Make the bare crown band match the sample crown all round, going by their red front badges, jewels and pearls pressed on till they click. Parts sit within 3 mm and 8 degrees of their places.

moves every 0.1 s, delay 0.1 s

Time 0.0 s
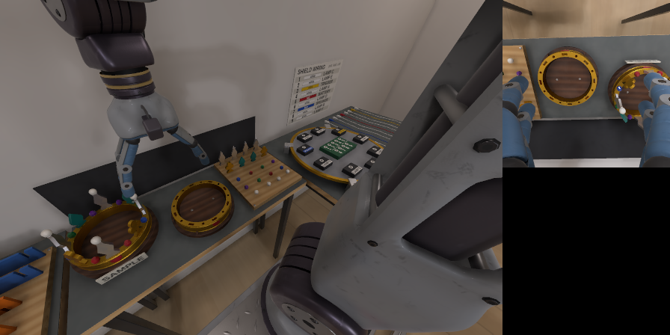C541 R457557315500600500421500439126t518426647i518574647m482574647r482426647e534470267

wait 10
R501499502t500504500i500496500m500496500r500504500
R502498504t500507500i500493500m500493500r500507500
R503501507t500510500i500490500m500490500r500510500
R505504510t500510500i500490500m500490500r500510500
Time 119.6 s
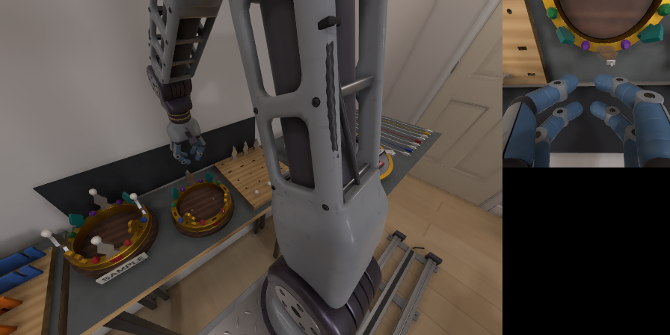C541 R449588370492599514420502440017t518484647i518517646m482513646r482487646e503476299

R535507546499499501500m500502501
R534508547
R534509546r500499500
R534510545500500500500
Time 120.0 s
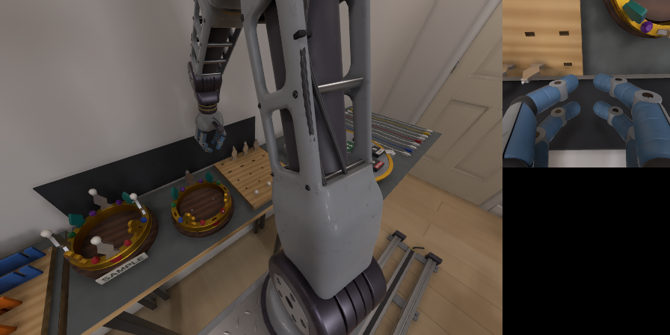C541 R464590390491599513421500439016t518484647i518516647m482516647r482485647e506479310

R533511544
R527513537
R520515527
R511517514
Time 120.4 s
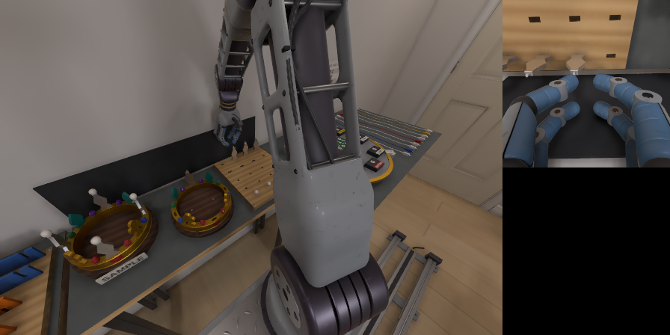C541 R476595407490599512421500439016t518484647i518516647m482516647r482484647e508484323

R503518504500500500500
R500515500
R500512500
R500506500
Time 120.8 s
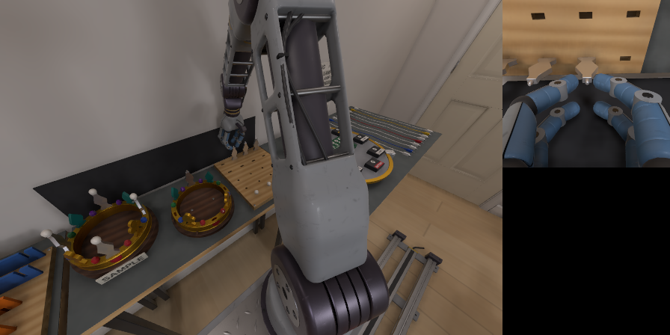C541 R478602410490599512421500439016t518484647i518516647m482516647r482484647e508488328

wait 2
Rt500503500i500498500m500498500r500502500
Rt500506500i500495500m500494500r500505500
R500500499i500495500
Rt500506500i500494500m500494500r500505500
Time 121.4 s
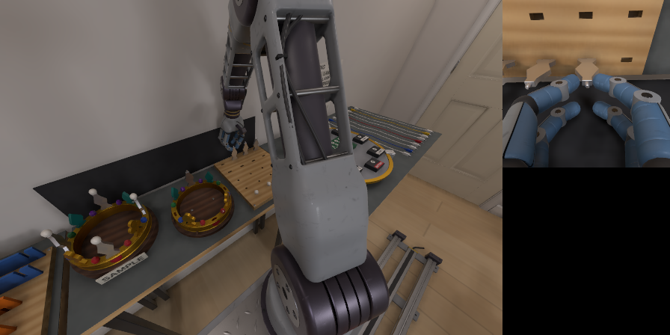C541 R478603410490599512421500439012t518487647i518515647m482515647r482485647e508488329

Rt500501500i500499500m500494500r500505500
Rt500500499i500500499m500494500r500505500
Rm500495500r500505500
Rt500503499i500496499m500498499r500501500
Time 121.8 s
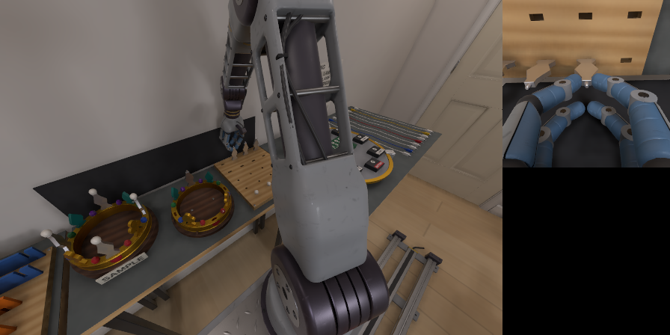C541 R478603409490599512421500439010t518488648i518514648m482507647r482491647e508488329

Rt500509497i500489496m500492496r500507496
Rt500514495i500481493m500485492r500515492
R500499500t500516493i500477490m500481490r500519490
R500498500m500482490
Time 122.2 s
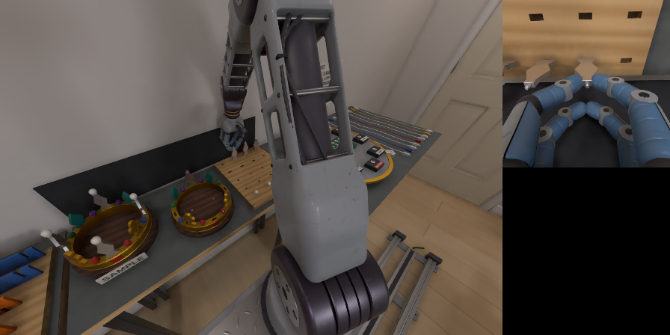C541 R478603409490599512421500439007t518490647i518513647m482505646r482493646e508488329

R500496500i500478489
R500490500
R500484500
R499474498
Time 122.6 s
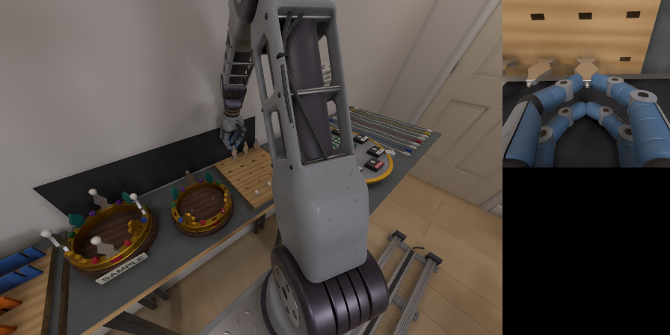C541 R478601409490599512421500439007t518490647i518512647m482504646r482494646e508487328

R497466493500502500500
R491459480500509500500
R485460466500517500500
R480471454500525500500
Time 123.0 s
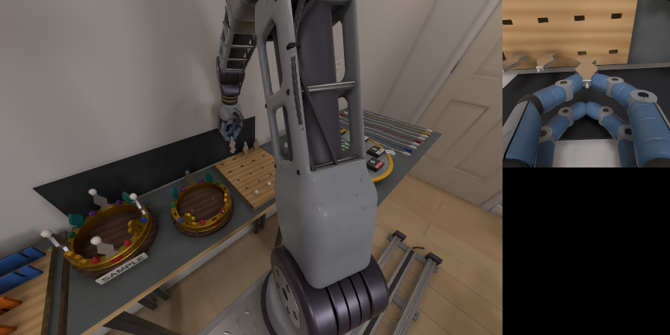C541 R477587405491599513418500443006t518490647i518512647m482504646r482494646e510482319

R477484448499530500500
R476493445499532500500
R476496444499532500500
R476498445499532501500
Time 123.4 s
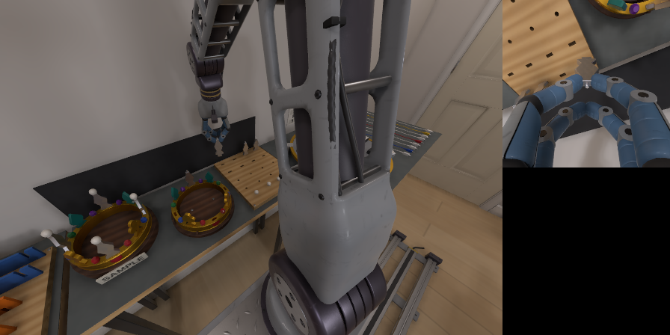C541 R467579384497599516402500482006t518490647i518512647m482504646r482494646e510475301

R476498445499533501500
R476498445499533500500
R476498445499533500500
R476500446499533501500
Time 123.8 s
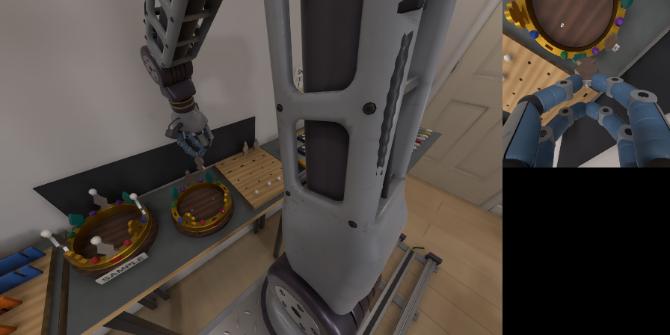C541 R457578360505599515405500530006t518490647i518512647m482504646r482494646e510472289

R476504446499533501500
R478515449499530500500
R481526456499526500500
R488532472499516501500
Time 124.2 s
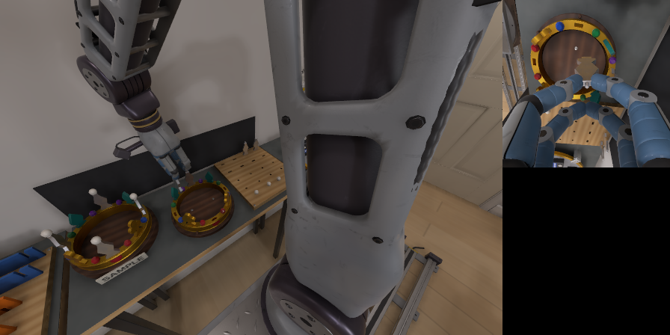C541 R448580337511599512429499570006t518490647i518512647m482504646r482494646e508472284

R494529487
R498518496
hold
hold
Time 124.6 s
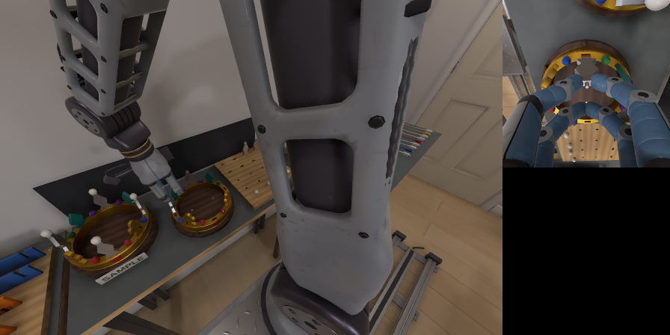C541 R444592329512599510439499579006t518490647i518512647m482504646r482494646e502473285

R500500500
hold
R500501500
R500502500
R501504500
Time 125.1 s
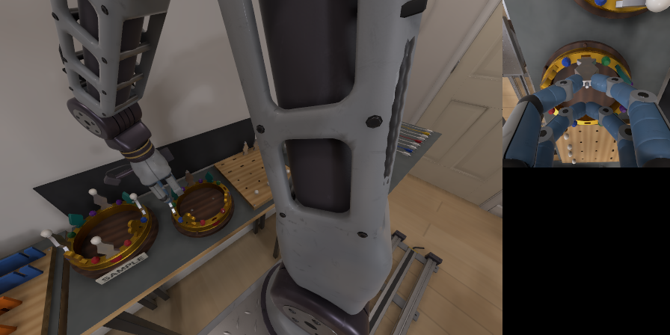C541 R444592329512599510439499579006t518490647i518512647m482504646r482494646e501473286

R501505500
R500505500
R499505500
R500506500
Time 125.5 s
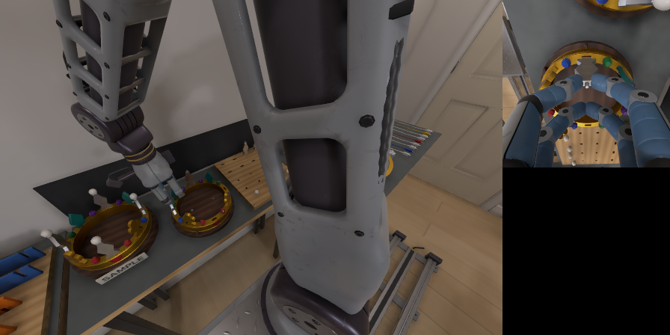C541 R444594329512599510439499579006t518490647i518512647m482504646r482494646e501474286

R500506500
R500506500
R500504500
R500502500
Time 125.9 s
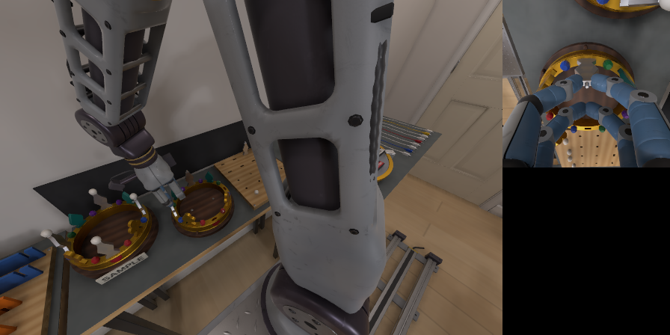C541 R444596329512599510439499579006t518490647i518512647m482504646r482494646e499474287

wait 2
Rt500514494i500479491m500483491r500516492
R500500500t500507497i500490496m500492496r500508496
Rt500499500i500499500m500500501r500501500
R500499500i500501500m500501500r500499500
hold
R500498500t500500499i500501500m500500499r500499500
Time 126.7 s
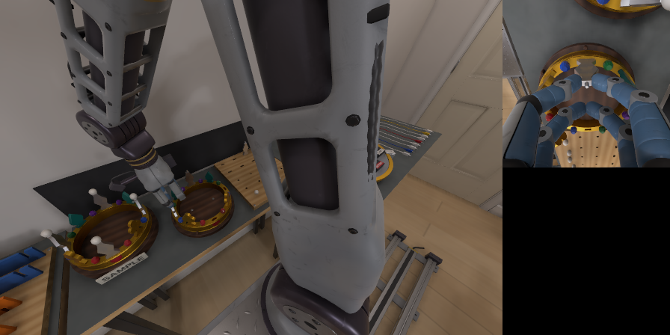C541 R444596329512599510439499579010t518488647i518514647m482506647r482492646e499474287

R500496500t500499499i500501499m500501499r500499499
R500491500t500495500i500505500m500505500r500495500
R501487502500499501500t500494500i500505499m500509500r500493500
R507486513500496500500t500497500i500503500
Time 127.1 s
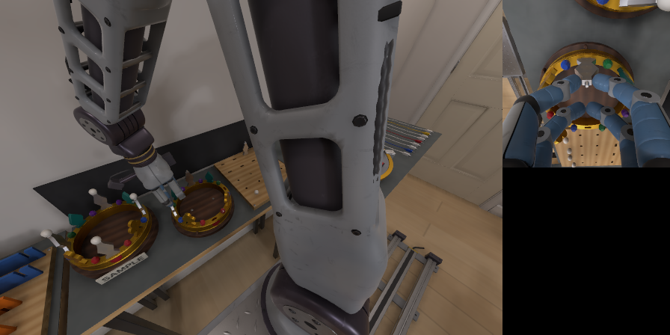C541 R444594329512599510439499579013t518487647i518516647m482507646r482491646e500474286

R514489527500491500500i500500499
R522495542500482500500i500498500
R528499553501474500500m500502501
R530502558501470499500i500498500
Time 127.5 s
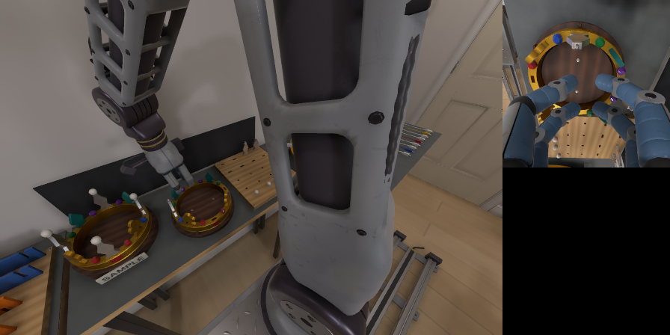C541 R450590340509599511428499569019t518483647i518518646m482515646r482485646e505473288

R531503559501469499500
R531504559501469499500
R531503559501469500500
R531503560501469500500r500499500
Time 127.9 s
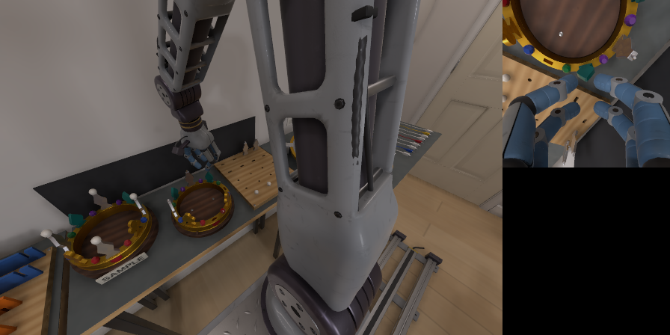C541 R463591365504599514405499531017t518484647i518517647m482516647r482484646e507474296

R531503560501469499500
R531504559501469499500
R531504559501469499500
R531505559501469500500
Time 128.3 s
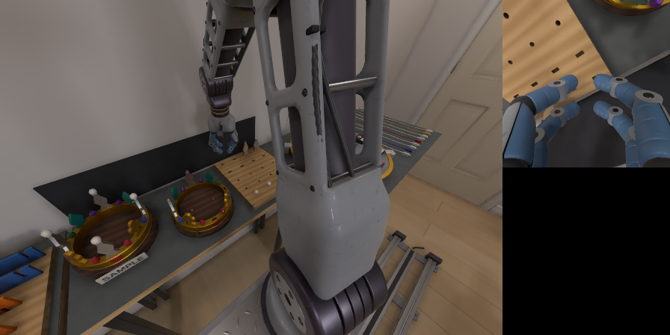C541 R476592390497599514401499485017t518484647i518517647m482517647r482484646e509478310

R529506557501470500500
R525509548501476500500
R519513537501483499500
R511516520501491499500
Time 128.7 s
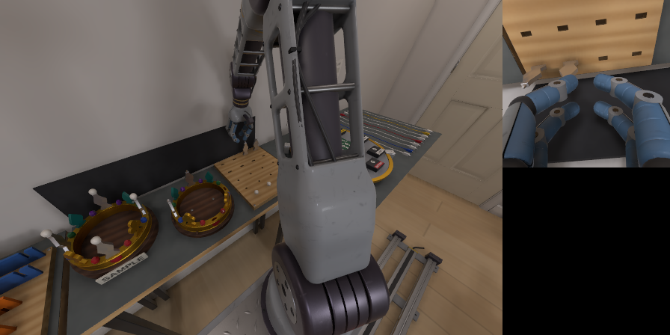C541 R488595414491599512416499445017t518484647i518517647m482517647r482484646e513486327

R503518506501497500500
R500515500
R500512500
R500506500
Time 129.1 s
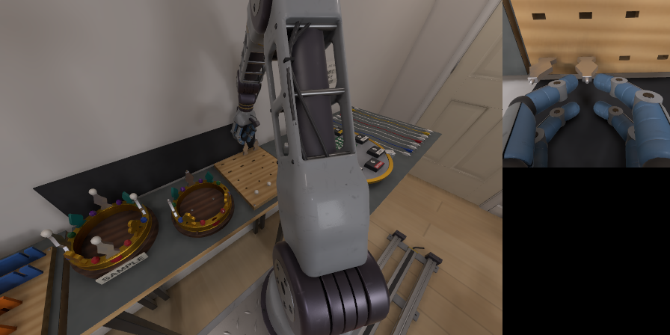C541 R491602419490599512421500439017t518484647i518516647m482517647r482484646e513491334

hold
hold
Rt500502500i500498500m500497499r500501500
Rt500505500i500495500m500494499r500504500
Rt500505500
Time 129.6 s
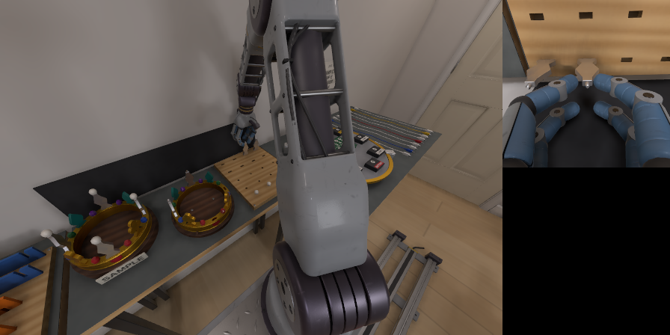C541 R491603419490599512421500439017t518484647i518516646m482516647r482484646e513491334

Rt500505500i500495500m500495500r500504500
Rt500501500i500499500m500496500r500504500
Rm500496501r500504501
Rt500499499i500500499m500496500r500504500
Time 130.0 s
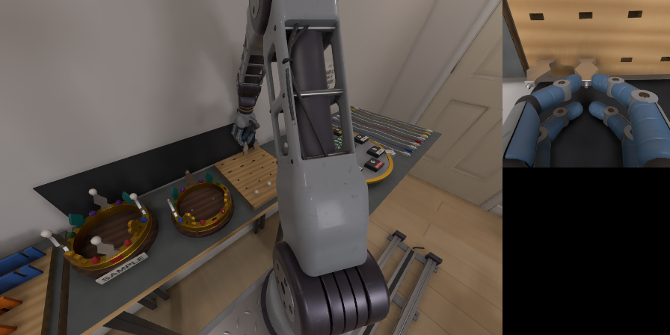C541 R491603419490599512421500439010t518488647i518514647m482510646r482488646e513491334

Rm500495500r500505500
Rr500506500
Rt500506498i500492497m500494497r500506497
Rt500511496i500485494m500487493r500513493
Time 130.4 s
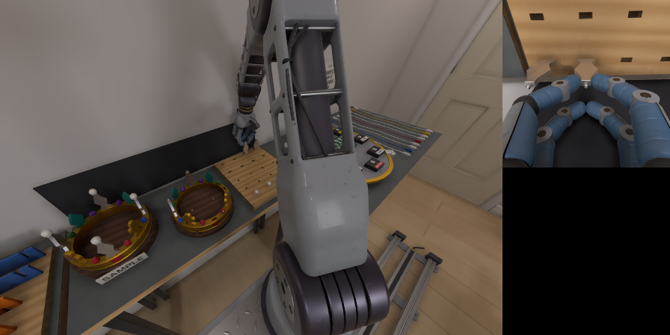C541 R491603419490599512421500439011t518487646i518514647m482506647r482492647e513491334

Rt500515494i500479491m500481489r500518489
R499499499
R500498499
R500496500
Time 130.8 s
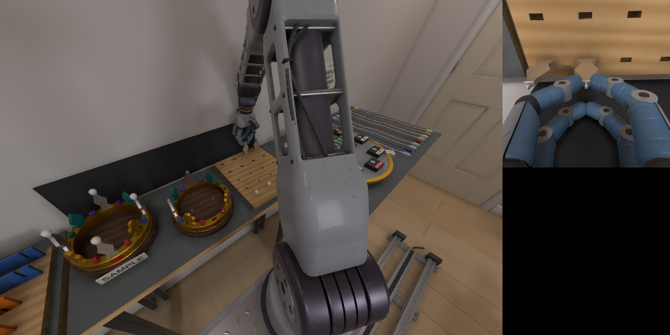C541 R491603419490599512421500439007t518489646i518512646m482505646r482494645e513491334

R500491500
R499486498
R497483487
R494482474
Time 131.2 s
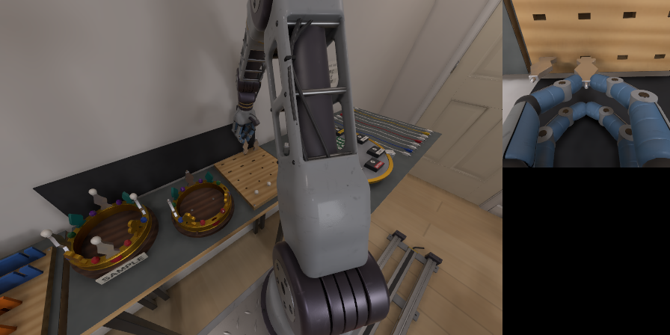C541 R491599418490599512421500439007t518489646i518512646m482505646r482494645e513490332

R491483459
R488485449
R487486443
R487487442
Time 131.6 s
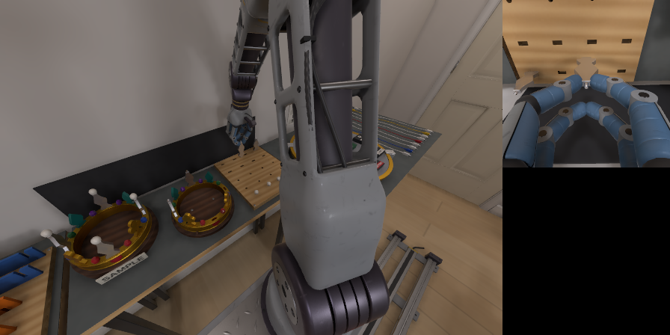C541 R486592399490599513421500439007t518489646i518512646m482505646r482494645e514481318

R487488443
R487488443
R487488442
R487487442
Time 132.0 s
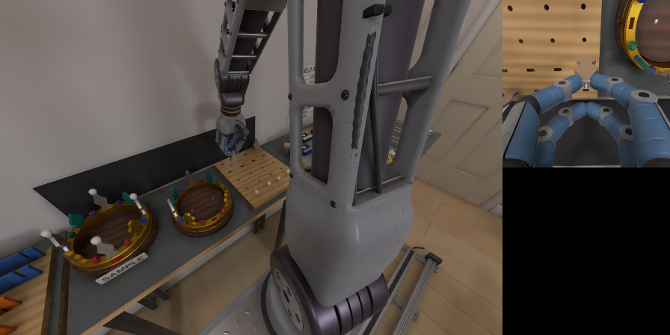C541 R481587374490599513421500439007t518489646i518512646m482505646r482494645e516473297

R487488443
R487488443
R486490442
R487494442
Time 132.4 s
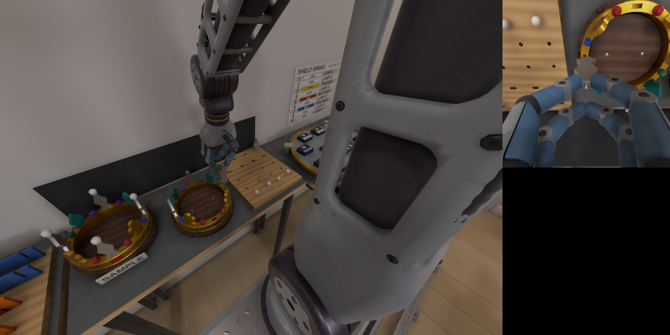C541 R475582349490599513421501439007t518489646i518512646m482505646r482494645e523469277

R487506446
R489518453
R492526470
R496526486
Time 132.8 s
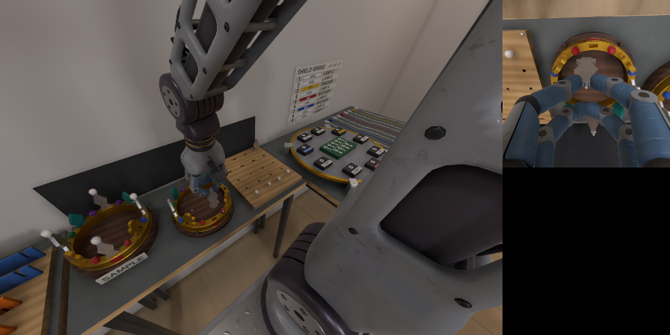C541 R470586327491599513421501439007t518489646i518512646m482505646r482494645e531469267

R499517496
R500505499
hold
hold
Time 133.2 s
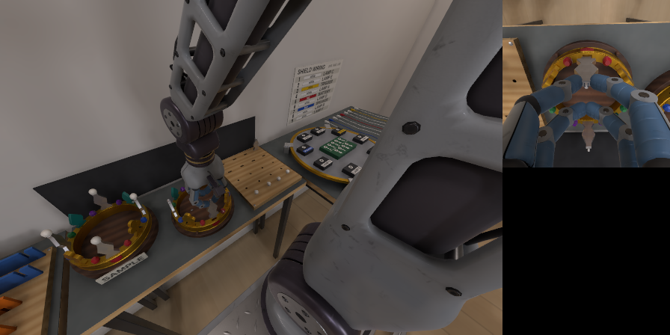C541 R470592325490599512421500439007t518489646i518512646m482505646r482494645e529469269

hold
R499501500500501500500
R498502499501501500500
R499504499
R500505499
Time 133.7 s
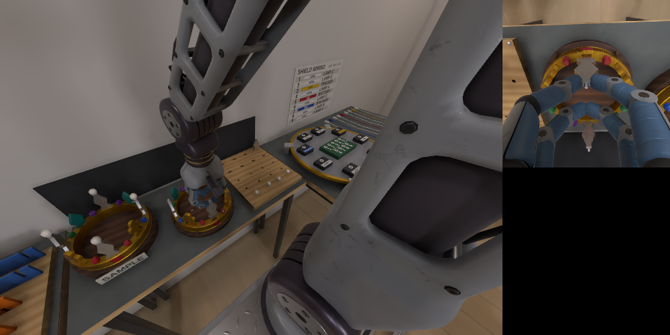C541 R469592325490599513420500439007t518489646i518512646m482505646r482494645e529469270

R500506500
R500506500
R500506500
R500506500
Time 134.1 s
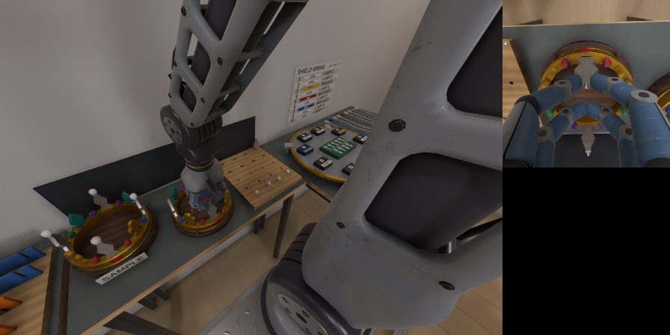C541 R469595325490599513420500439007t518489646i518512646m482505646r482494645e527469271

R500506500
R500505500
hold
hold
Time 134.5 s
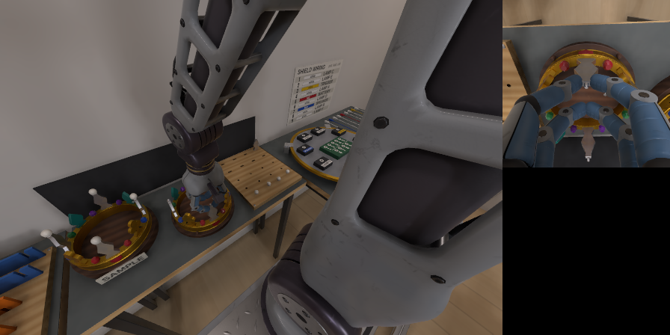C541 R469597325490599513420500439007t518489646i518512646m482505646r482494645e525469273

hold
R500500500t500512495i500483492m500484492r500515492
Rt500505498i500492497m500493497r500507497
R500499500t500499500i500500501m500500501r500500501
Ri500501500m500501500r500499500
R500498500
R500496500t500500499i500501499m500501499r500500499
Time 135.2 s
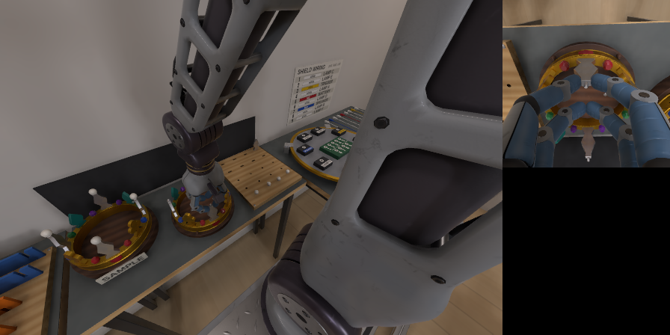C541 R469597325490599513420500439010t518487646i518513647m482506647r482492647e525469272

R500491500t500498499i500502499m500502499r500499499
R501486502t500496500i500504500m500503500r500497500
R504484512i500503500m500503500r500497500
R508485525m500506501r500494501
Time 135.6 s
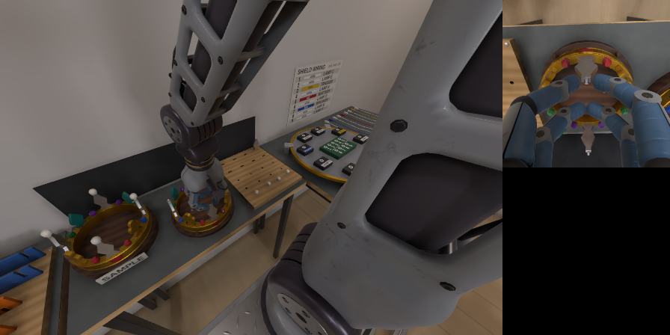C541 R470593326490599513420500439014t518486646i518515646m482508646r482491646e528469270

R513490540t500500501i500500501m500507500r500495500
R517496553i500499500m500506500r500495500
R519502559m500504500r500497500
R520503560
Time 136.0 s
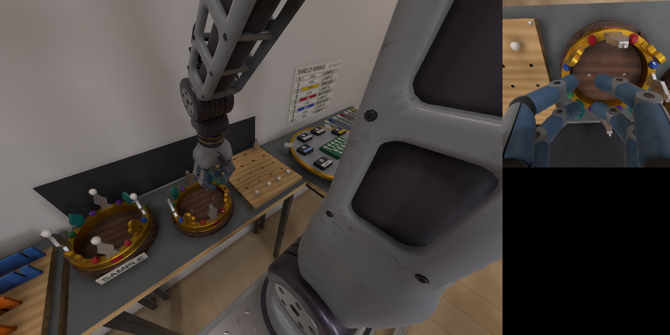C541 R475589342490599513421500439017t518484647i518517647m482514646r482486646e525469274

R520504560
R520505560
R520505560
R520504560
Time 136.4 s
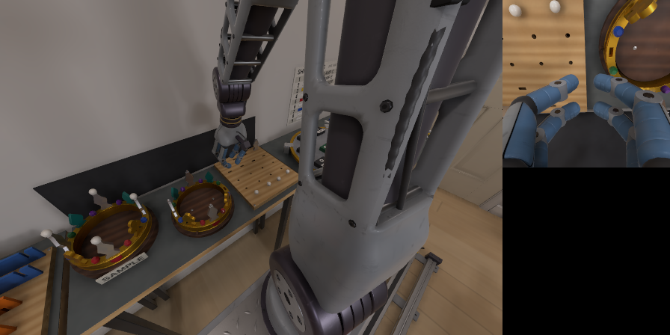C541 R483590367490599512421499439016t518484647i518516646m482516646r482484646e518471291

R520504560
R519505560500500499500
R519505560
R520505559
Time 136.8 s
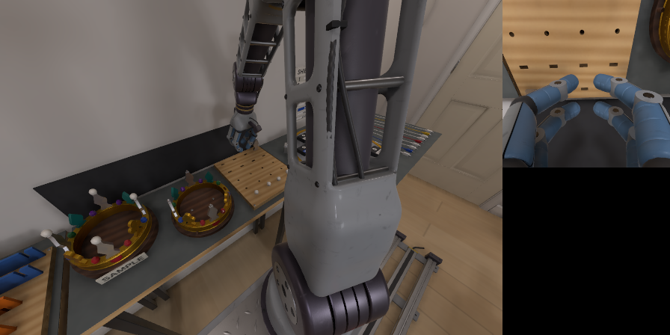C541 R492591393490599512421500439016t518484647i518516646m482516646r482484646e517477311

R520505559501500500500
R518507557
R516510548
R512513536
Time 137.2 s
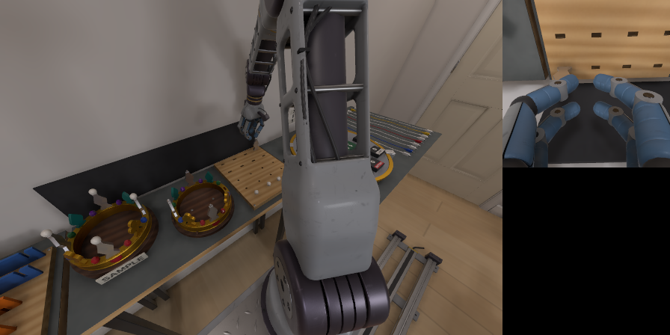C541 R500594419490599512421499439016t518484647i518516646m482516646r482484646e518487330

R506516520
R502518507
R500515500
R500511499
